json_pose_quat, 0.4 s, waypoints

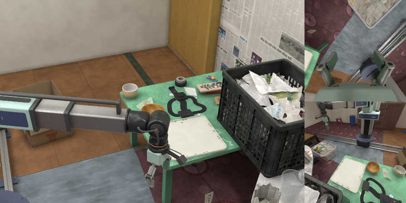R 663 -396 279, -1 -8 -100, -81 -58 6, 95. Camera 270 -1263 1265, 32 76 -57, 93 -38 1
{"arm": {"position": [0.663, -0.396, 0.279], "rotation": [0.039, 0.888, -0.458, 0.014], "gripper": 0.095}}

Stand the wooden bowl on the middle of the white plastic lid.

{"arm": {"position": [0.700, -0.294, 0.251], "rotation": [0.016, 0.911, -0.409, 0.053], "gripper": 0.083}}
